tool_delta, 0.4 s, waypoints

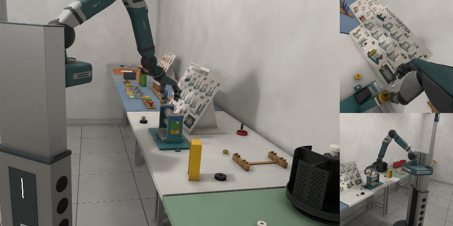R 19 360 1577, 9 99 6, 83 -11 54, 49, tips 9 23 123, 22 86 125, 4 86 125. Base. Camera 1389, 2 26 96, 100 -6 0

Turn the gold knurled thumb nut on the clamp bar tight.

R522510503500501495525t503474501i500500500m500500500 B500500499
